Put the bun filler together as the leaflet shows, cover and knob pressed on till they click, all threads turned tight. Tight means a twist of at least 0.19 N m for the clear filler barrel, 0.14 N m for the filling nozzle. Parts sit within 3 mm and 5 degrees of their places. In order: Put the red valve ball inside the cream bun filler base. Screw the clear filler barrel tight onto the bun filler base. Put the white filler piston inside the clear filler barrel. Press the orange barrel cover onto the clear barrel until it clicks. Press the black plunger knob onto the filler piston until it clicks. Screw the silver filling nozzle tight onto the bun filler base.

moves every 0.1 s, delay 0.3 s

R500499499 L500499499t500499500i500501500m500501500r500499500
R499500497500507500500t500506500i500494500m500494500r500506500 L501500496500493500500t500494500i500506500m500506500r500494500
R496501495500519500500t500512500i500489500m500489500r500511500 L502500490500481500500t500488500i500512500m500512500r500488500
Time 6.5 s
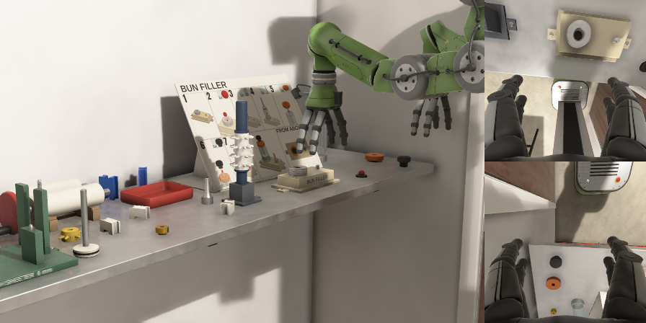C512 R633588769500600500439500421126t518426647i518574647m482574647r482426647e671544704 L550588707500600500561500579126t518574647i518426647m482426647r482574647e595541645

R493502492500529500500t500511500i500489500m500489500r500511500 L503501485500469500500t500489500i500512500m500512500r500488500
R491502490500536500500t500509499i500490499m500490499r500510499 L503501482500462500500t500491500i500511500m500511500r500489500
R491502490500539500500t500506500i500489500m500489500r500511500 L503502481500459500500t500494500i500511500m500511500r500489500
R491503490500540500500t500505500i500489500m500489500r500511500 L503501481500458500500t500495500i500511500m500511500r500489500
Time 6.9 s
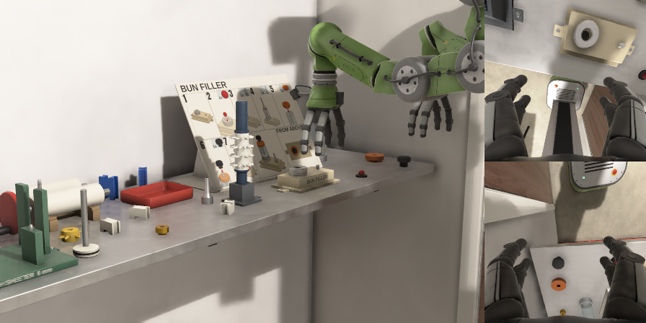C512 R631589767500600500422500438111t518437647i518563647m482563647r482437647e671546704 L551588704500600500540500592110t518563647i518437647m482437647r482563647e596543643

R490503490500540500500t500505500i500488500m500488500r500512500e498505498 L504501481500458500500t500495500i500511500m500511500r500489500
R490503490500540500500t500507500i500489500m500489500r500511500e499500497 L504502481499458500500t500493500i500511500m500511500r500489500
R491502491500537500500t500508500i500489500m500489500r500511500e499501498 L504502481499458499500t500492500i500511500m500511500r500489500e502504495
R493502492500531500500t500508500i500488500m500488500r500512500e499503499 L503501481500458499500t500491500i500512500m500512500r500488500e506503489
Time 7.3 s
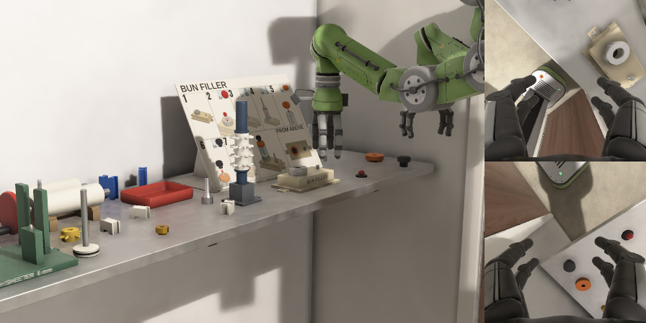C512 R627590763500600500400500490090t518444647i518551647m482551647r482449647e670550703 L552589696499600501481499598090t518556647i518450647m482450647r482550647e599547638

R496501495500520501500t500509500i500488500m500488500r500512500e499503500 L503501481500458500500t500491500i500512500m500512500r500488500e508501487
R499500497t500509500i500488500m500488500r500512500e500503500 L504502481499458500500t500491500i500512500m500512500r500488500e508499487
R501499499500502500500t500509500i500489500m500489500r500511500 L504501481499458500500t500492500i500512500m500512500r500488500e508500488
Rt500511500i500495500m500495500r500505500 L504501481500458500500t500490500i500506500m500506500r500494500e508502488
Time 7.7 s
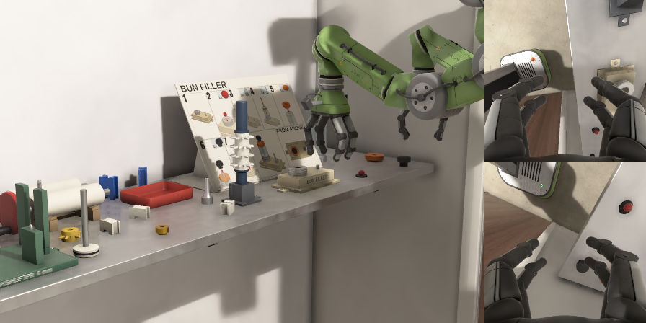C512 R624591760500600500406500533066t518454647i518537647m482537647r482463647e670551703 L553590689500600501428500569066t518545647i518464647m482464647r482536647e602550632

Rt500512500i500496500m500496500r500504500 L503502481500458500500t500488500i500506500m500506500r500494500e508503489
Rt500501499i500497499m500497499r500503499 L503502481499458500500t500488500e507501489
Rt500509498i500482495m500482495r500518495 L503502483499462500500t500495499i500510498m500510498r500490498e507501491
Rt500503500i500499500m500499500r500501500 L503501486500469500500t500484494i500525490m500525490r500475490e506500492
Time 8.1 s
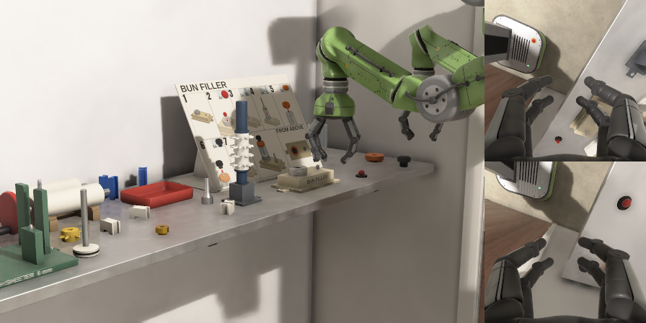C512 R624591760500600500406500535042t518469647i518527647m482527647r482473647e670551703 L554591680500600501400500507040t518531647i518475647m482475647r482525647e605550627

L502501491500480500500t500495499i500504499m500504499r500496499e504499495
Rt500501501 Lt500500501i500492502m500492502r500508502
L501500499i500485505m500485505r500515505
L501500499500500499500
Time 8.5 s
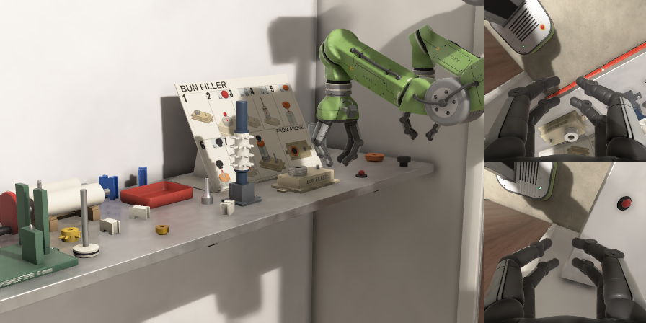C512 R624591760500600500406500535035t518472646i518524646m482524646r482476646e670551703 L555591675499600500405500469015t518519644i518488643m482488643r482512643e608551623

L501499499
L501499499500500500500
hold
hold
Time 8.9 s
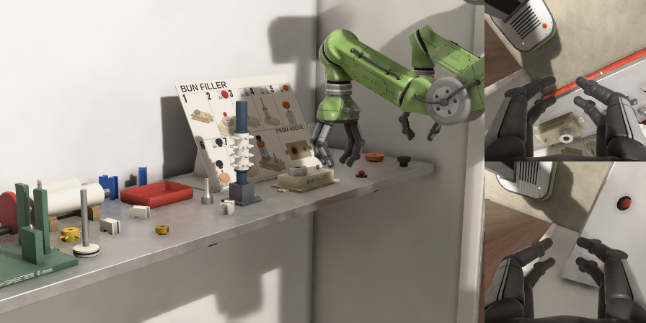C512 R624591760500600500406500535036t518474647i518525647m482525647r482475647e670551703 L555591675500600500405500469031t518524646i518477647m482477647r482523647e608550623

hold
R501499498 L501499499
hold
hold
hold
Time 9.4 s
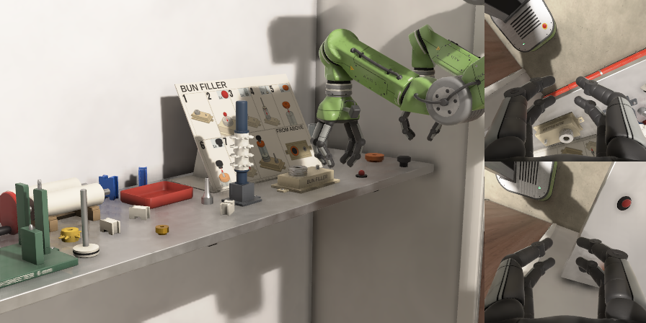C512 R624591760500600500406500535036t518474647i518525647m482525647r482475647e670551703 L555591675500600500405500469032t518524646i518476647m482476647r482524647e608550623

R501497499 L501496499
R501489499e500491500 L501489499e500490500
R501481499e500483500 L501481499e500481500
R501476500e500478501 L500477499e499477500
R501478499e500478500 L500478499e499478501
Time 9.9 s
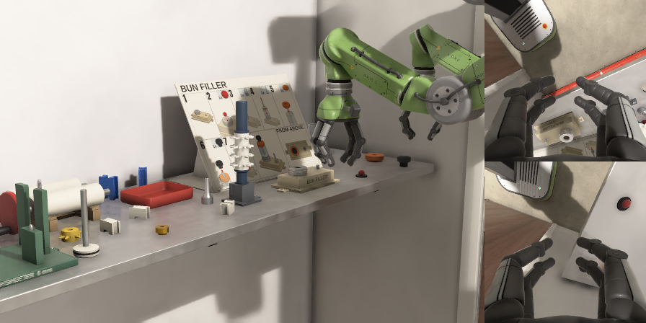C512 R624588760500600500406500535036t518474647i518525647m482525647r482475647e670549702 L555588675500600500405500469032t518524646i518476647m482476647r482524647e608549623

R500483499e500483500 L500483499e500483500
R500492499e500491500
hold
L501499500
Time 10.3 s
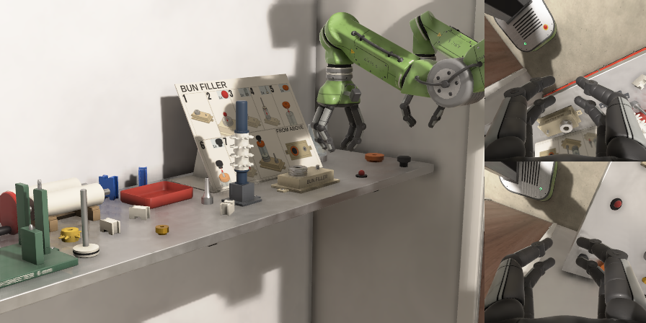C512 R624581760500600500406500535036t518474647i518525647m482525647r482475647e670540702 L555581675500600500405500469032t518524646i518476647m482476647r482524647e608540623

hold
hold
hold
B505505500
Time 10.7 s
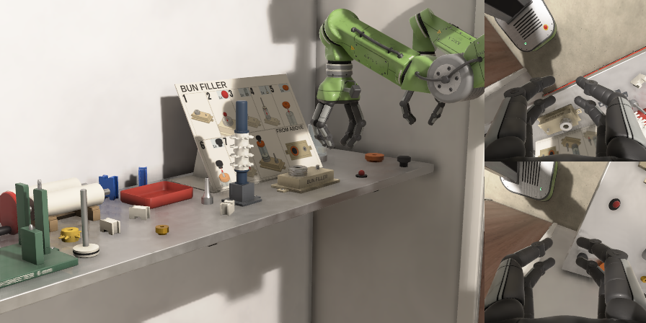C512 R624580760500600500406500535036t518474647i518525647m482525647r482475647e670540702 L555580675500600500405500469032t518524646i518476647m482476647r482524647e608539623

B512515500
B521526500
B529535500
B536542500
B540547499
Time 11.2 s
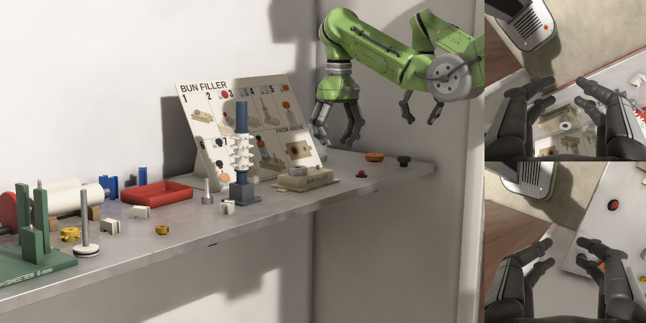C512 R621580759499600500406500535036t518474647i518525647m482525647r482475647e663540701 L552579674499600500405499469032t518524646i518476647m482476647r482524647e601539621

B542550499
B541549499
B538546500
B534541500
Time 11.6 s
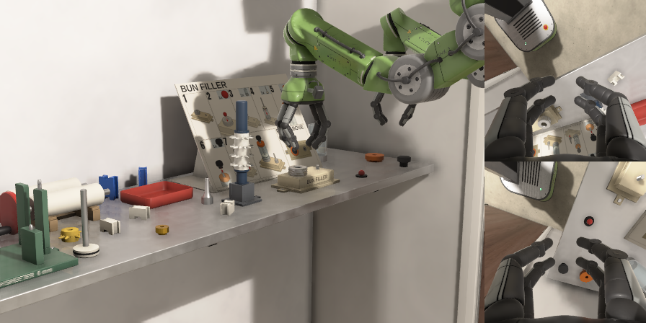C512 R592580753500600500406500535036t518474647i518525647m482525647r482475647e639540696 L524580668500600500405500469032t518524646i518476647m482476647r482524647e577539616

B528534500
B521525500
B512514500
hold
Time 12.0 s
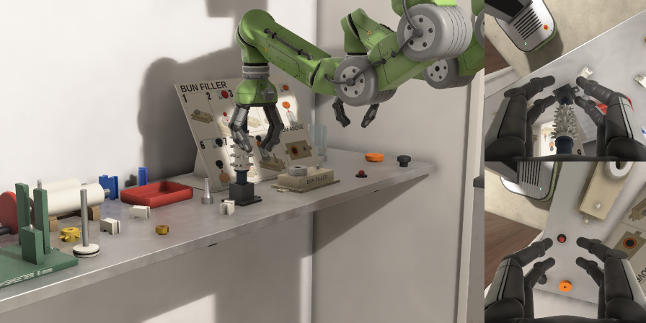C512 R570580748501600500406501535036t518474647i518525647m482525647r482475647e617540691 L501580663500600500405500469032t518524646i518476647m482476647r482524647e555539611

hold
L505498501
hold
hold
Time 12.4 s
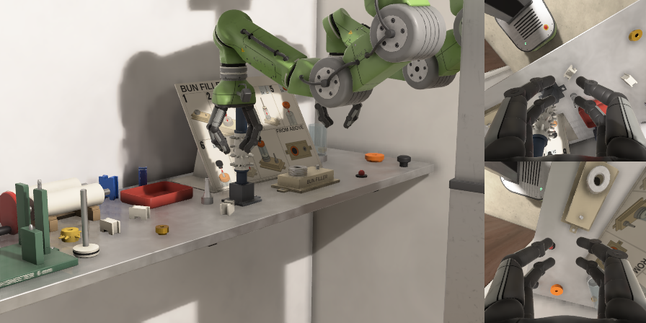C512 R566580747500600500406500535036t518474647i518525647m482525647r482475647e612540690 L497580662500600500405500469032t518524646i518476647m482476647r482524647e551539610

hold
hold
hold
hold
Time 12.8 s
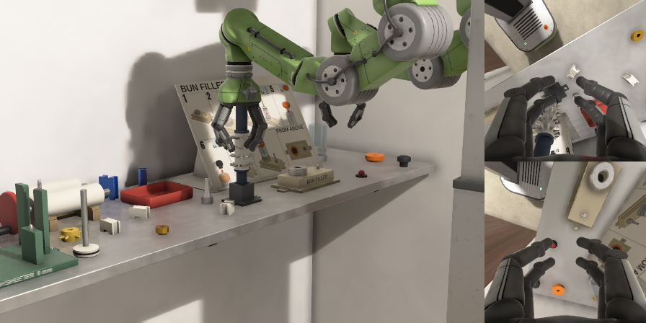C512 R567580748500600500406500535036t518474647i518525647m482525647r482475647e612540690 L498580663500600500405500469032t518524646i518476647m482476647r482524647e550539611

hold
R509505505500499500500 L494498491500504500500
R517513511 L484498482500510500500
R526521517500498500500 L473498471500515500500
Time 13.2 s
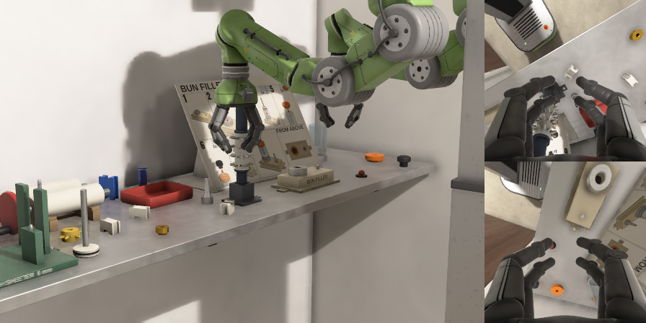C512 R566580748500600500406500535036t518474647i518525647m482525647r482475647e612540690 L498580663500600500405500469032t518524646i518476647m482476647r482524647e550539611

R531527521500497501500 L466497463500520500500
R533532521501497501500 L462496458500523500500
R530534519501497500500 L461496455500524501500
R521530513 L460495454500525501500
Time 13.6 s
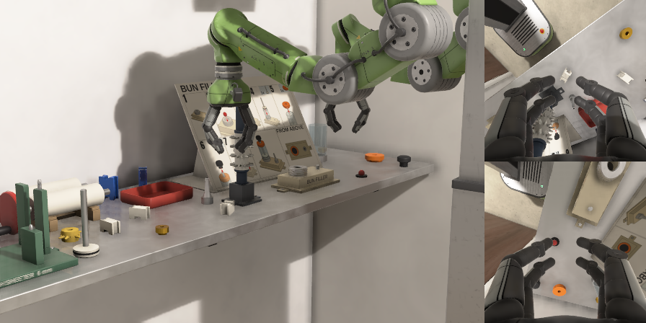C512 R576588754500600499405500532036t518474647i518525647m482525647r482475647e614544690 L487579652501600500401501489032t518524646i518476647m482476647r482524647e548537609

R512522507 L459495454500525501500
R505512502 L458495454499525501500
R501504500 L458496453499525501500
L458496453500525501500
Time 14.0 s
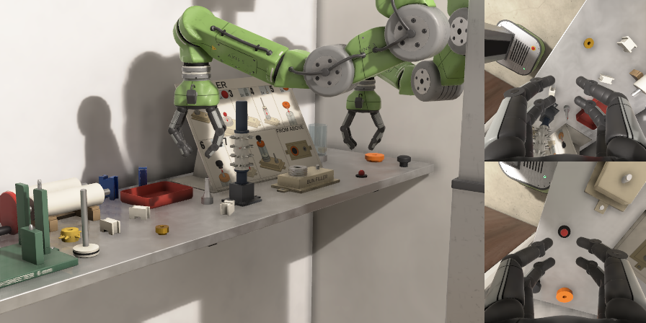C512 R585600760500600499405500530036t518474647i518525647m482525647r482475647e616548691 L473578636501600501402501520032t518524646i518476647m482476647r482524647e541532608

L458495453500525502500
L459495454500525502500
L459495455499524502500
L462495458499523501500
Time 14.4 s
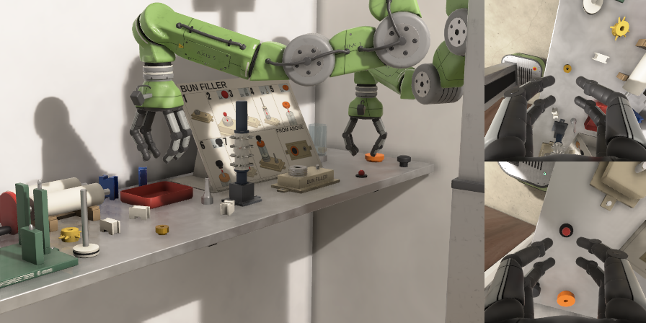C512 R585602761500600500405500530036t518474647i518525647m482525647r482475647e616549691 L453577615501600501418500557032t518524646i518476647m482476647r482524647e528527605

L465495462499521501500
L473496470500516502500
L482497479500511502500
L492497489499506501500
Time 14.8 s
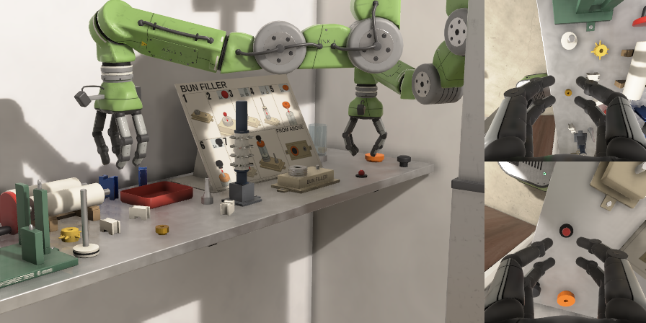C512 R585602761500600500405500530036t518474647i518525647m482525647r482475647e616549690 L438575599501600500438500579032t518524646i518476647m482476647r482524647e513520599

hold
L501498500500501501500
L501499501
hold
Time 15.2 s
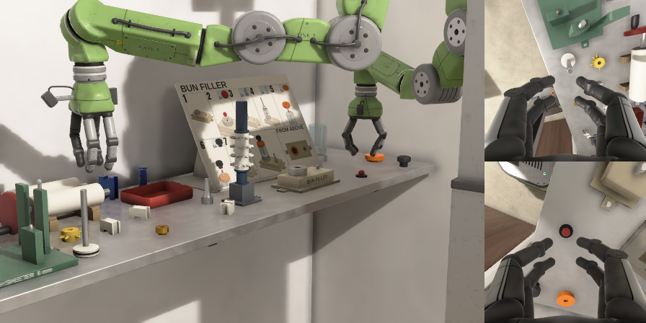C512 R585602760500600500405500530036t518474647i518525647m482525647r482475647e616549690 L431574592501600500450500586032t518524646i518476647m482476647r482524647e508518597

hold
hold
R500508500t500501500i500499500m500499500r500501500
R500516500t500510497i500485496m500485496r500515496
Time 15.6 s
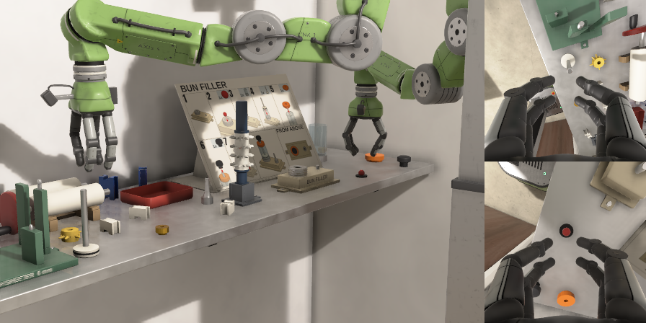C512 R585602761500600500405500530036t518474647i518525647m482525647r482475647e616549690 L431574592500600500450500587032t518524646i518476647m482476647r482524647e508518597

R499523500t500502500i500498500m500498500r500502500
R499524501t500508498i500489497m500489497r500511497
R500521500t500498502i500505502m500505502r500495502
R501515500t500498501
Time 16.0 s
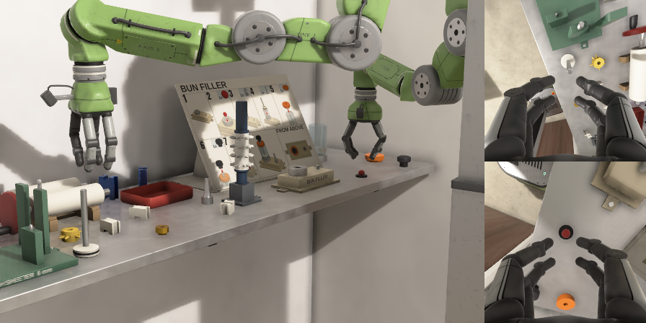C512 R584608761500600500405500530022t518480645i518518645m482518645r482482645e616551691 L431574592500600500450500587032t518524646i518476647m482476647r482524647e508518597

R502508500
hold
R501500499i500501500m500501500r500499500
hold
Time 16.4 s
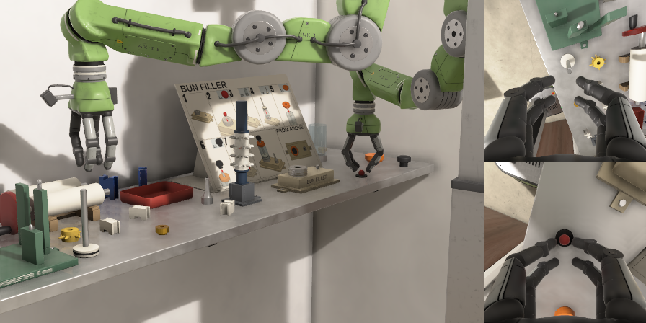C512 R584615761500600500405500530027t518478647i518521647m482521647r482479647e616553691 L431574592500600500450500587032t518524646i518476647m482476647r482524647e508518597

hold
hold
hold
hold
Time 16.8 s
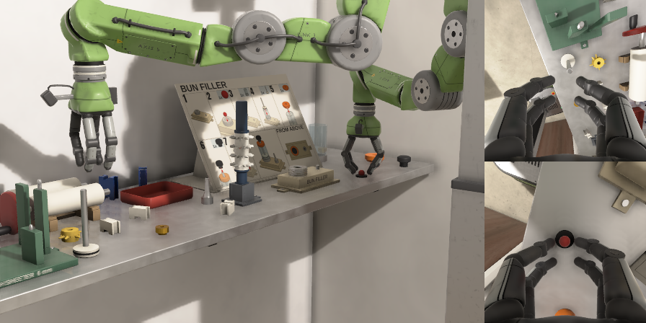C512 R584615761500600500405500530029t518477647i518522647m482522647r482478647e616553690 L431574592500600500450500587032t518524646i518476647m482476647r482524647e508518597

hold
R502500501
hold
R501500501500499500500
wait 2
Rt500503500i500497500m500497500r500503500
Rt500505500i500495500m500495500r500505500
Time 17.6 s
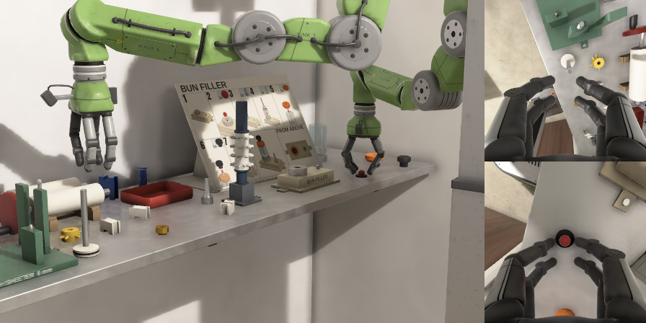C512 R584615761500600500404500529029t518477647i518522647m482522647r482478647e616553691 L431574592500600500450500587032t518524646i518476647m482476647r482524647e508518597

Rt500505500i500495500m500495500r500505500
Rt500505500i500495500m500495500r500505500
Rt500505500i500495500m500495500r500505500
Rt500505500i500495500m500495500r500505500
Rt500501500i500494500m500495500r500505500
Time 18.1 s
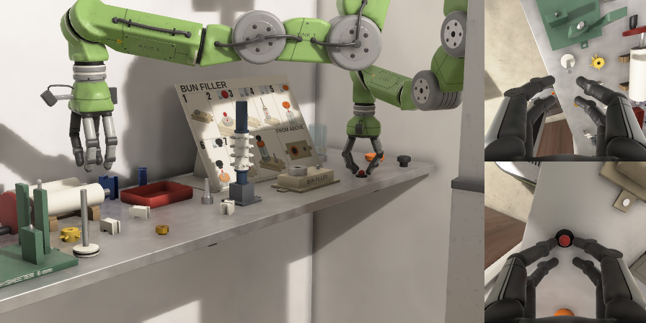C512 R584615761500600500404500529020t518482647i518518647m482518647r482482647e616553691 L431574592500600500450500587032t518524646i518476647m482476647r482524647e508518597

Ri500500499m500495500r500505500
Rt500500499i500500499m500495500r500505500
Rm500494500r500506500
Rm500494500r500506500
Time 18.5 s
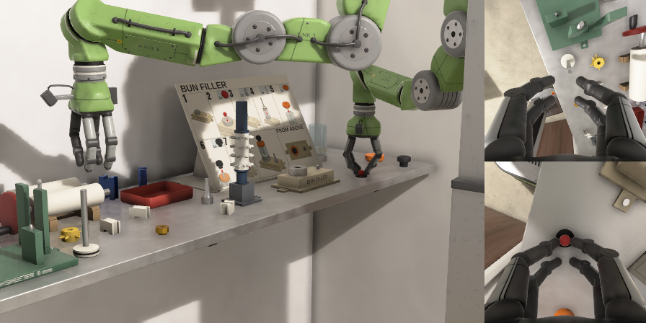C512 R584615761500600500404500529014t518485647i518515648m482512647r482488647e616553691 L431574592500600500450500587032t518524646i518476647m482476647r482524647e508518597

Rt500502500i500496499m500497499r500503499
Rt500506498i500491497m500494496r500506496
Rt500509497i500486495m500489494r500511494
Rt500510496m500489494r500511494
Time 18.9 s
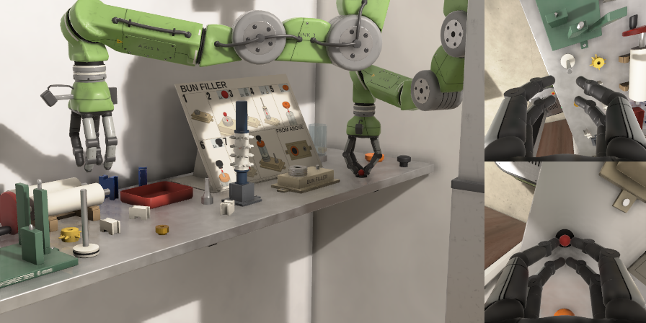C512 R584615761500600500404500529016t518484646i518516647m482507647r482493647e616553691 L431574592500600500450500587032t518524646i518476647m482476647r482524647e508518597

Ri500487495m500489495r500511495
R501497500
R501487499m500489495r500511495
R499475498
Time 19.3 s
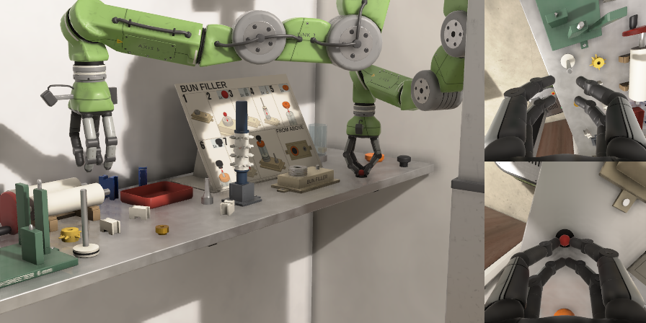C512 R584615761500600500404500529012t518486646i518514646m482506646r482494646e616553691 L431574592500600500450500587032t518524646i518476647m482476647r482524647e508518597

R492463494500496500500
R482457488500490500500
R469462479500483500500
R458473472499478500500
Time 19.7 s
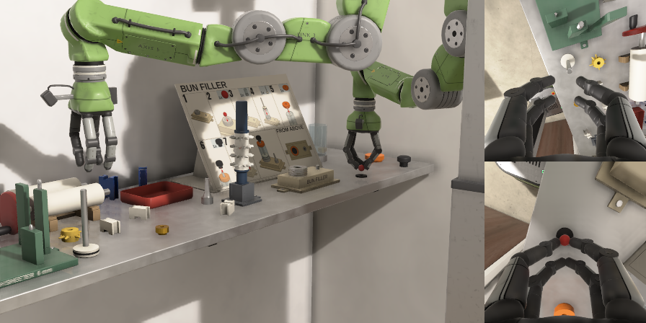C512 R583606760500600500404500527012t518486646i518514646m482506646r482494646e616551690 L431574592500600500450500587032t518524646i518476647m482476647r482524647e508518597

R450485468499474500500
R448494466499473500500e487491501 Le499501500
R448499465499472500500
R449500466499473501500
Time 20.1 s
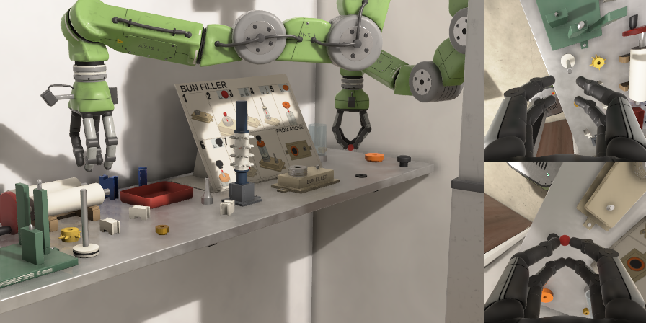C512 R569594751500600501400500503012t518486646i518514646m482506646r482494646e613546690 L431574592500600500450500587032t518524646i518476647m482476647r482524647e508518597

R452502468499474501500
R456501471499476501500
R466501477500482501500
R477500484500487501500
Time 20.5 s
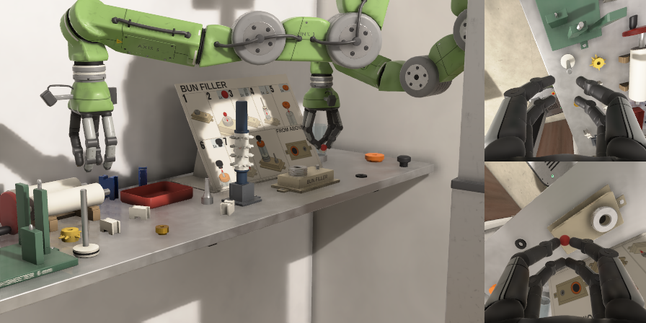C512 R547593738501600500406501465012t518486646i518514646m482506646r482494646e606544690 L431574592500600500450500587032t518524646i518476647m482476647r482524647e508518597

R489500492
R497500497
hold
hold
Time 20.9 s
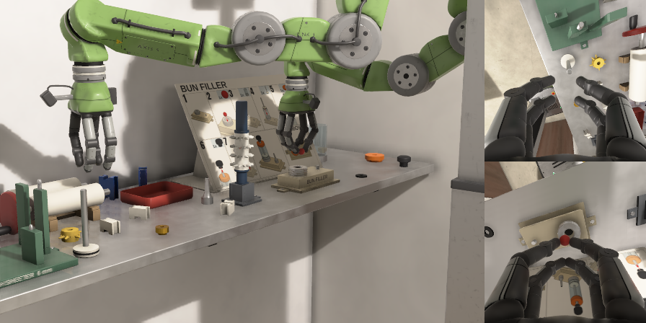C512 R534594729501600501417501444012t518486646i518514646m482506646r482494646e600544691 L431574592500600500450500587032t518524646i518476647m482476647r482524647e508518597

hold
hold
hold
R501510502
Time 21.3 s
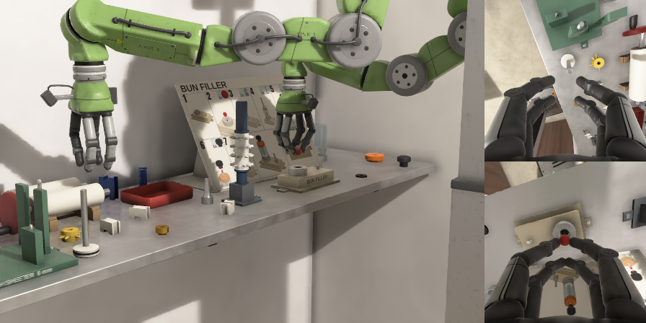C512 R534594729500600500417500444012t518486646i518514646m482506646r482494646e600544691 L431574592500600500450500587032t518524646i518476647m482476647r482524647e508518597

R501519503
R501521502
R501517501
R502510500500499501500
hold
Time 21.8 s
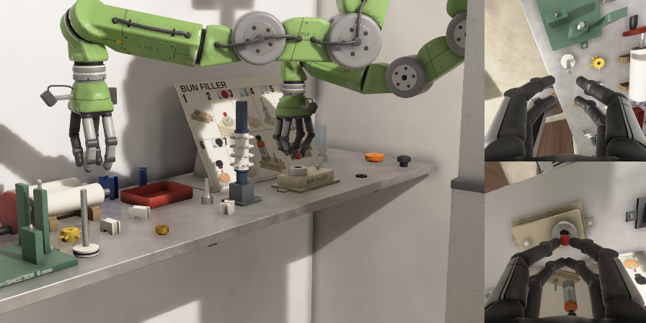C512 R534600729500600500417500444012t518486646i518514646m482506646r482494646e600546691 L431574592500600500450500587032t518524646i518476647m482476647r482524647e508518597

hold
hold
hold
R501499501500501500500t500507497i500490496m500492496r500508496
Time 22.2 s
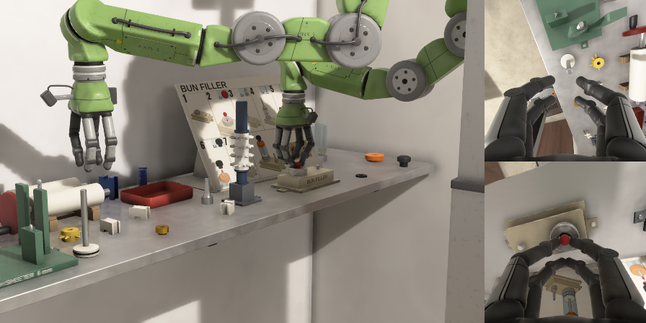C512 R534603730500600500418500443012t518486646i518514646m482506646r482494646e601547691 L431574592500600500450500587032t518524646i518476647m482476647r482524647e508518597

Rt500502499i500497499m500497499r500503499
R501499500500501500500t500499500i500501500m500501500r500499500
R501499500500502500500t500499500i500501500m500501500r500499500
Rt500498500i500502500m500502500r500498500
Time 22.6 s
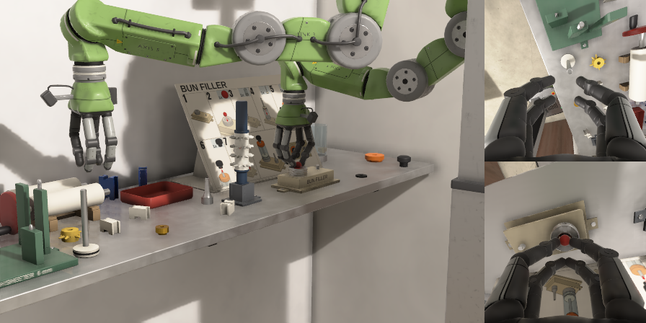C512 R534603730500600500417500444013t518485646i518514646m482506646r482494646e600547691 L431574592500600500450500587032t518524646i518476647m482476647r482524647e508518597

R502499500t500498500i500502500m500502500r500498500
R502499500500501500500t500495500i500505500m500507500r500493500
R502497500t500489500i500511500m500516500r500484500
R502488501t500485500i500515500m500521501r500479501
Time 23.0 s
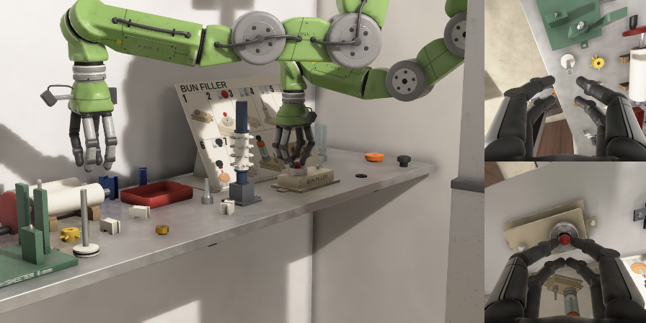C512 R534603730500600500416500445017t518483646i518516647m482508646r482492646e600547691 L431574592500600500450500587032t518524646i518476647m482476647r482524647e508518597

R504479505500498500500t500483500i500518500m500522501r500478501
R510472517499490500500t500484500i500517500m500520500r500480500
R519471530499481500500t500491500i500510500
R526473543500474500500
